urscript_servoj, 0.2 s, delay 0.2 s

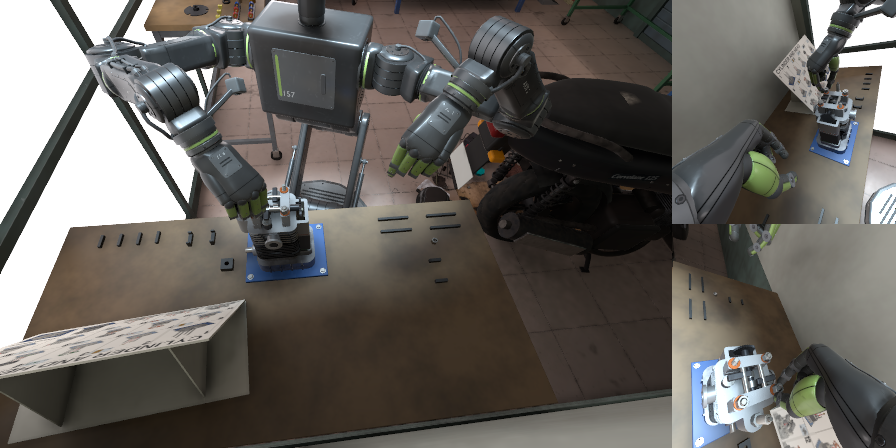R joints 104 19 -80 77 102 -71 -5, 523 30 1029, 1 -1 -100, 42 91 -1, 1, tips 13 35 125, 18 59 126, 7 45 69, -10 41 62, -21 41 56. L joints 94 70 -49 108 104 -91 29, 404 273 1093, -8 -25 -97, -94 35 -1, 11, tips 15 -28 125, 15 -65 126, 7 -43 74, -10 -40 66, -22 -39 59. Torso joints 301. Base. Camera 822 246 1498, -54 -10 -83, -24 97 3
servoj([1.8128, 0.3316, -1.3885, 1.3445, 1.7849, -1.2335, -0.0869]) # right
rq_move(252) # right
set_thumb([0.013, 0.035, 0.125]) # right
set_index([0.018, 0.059, 0.126]) # right
set_middle([0.007, 0.045, 0.069]) # right
set_ring([-0.010, 0.041, 0.062]) # right
set_little([-0.021, 0.041, 0.056]) # right
servoj([1.6411, 1.2206, -0.8593, 1.8935, 1.8210, -1.5948, 0.5095]) # left
rq_move(226) # left
set_thumb([0.015, -0.028, 0.125]) # left
set_index([0.015, -0.065, 0.126]) # left
set_middle([0.007, -0.043, 0.074]) # left
set_ring([-0.010, -0.040, 0.066]) # left
set_little([-0.022, -0.039, 0.059]) # left
set_torso([0.301])
set_base([0.000, 0.000, 0.0000])

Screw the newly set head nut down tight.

servoj([1.8137, 0.3318, -1.3883, 1.3453, 1.7849, -1.2338, -0.0858]) # right
rq_move(248) # right
set_thumb([0.016, 0.031, 0.125]) # right
set_index([0.015, 0.061, 0.126]) # right
set_ring([-0.010, 0.041, 0.061]) # right
set_little([-0.021, 0.041, 0.055]) # right
rq_move(227) # left
set_index([0.015, -0.065, 0.125]) # left
set_middle([0.006, -0.044, 0.074]) # left
set_little([-0.021, -0.039, 0.059]) # left
set_base([0.000, 0.000, -0.0001])
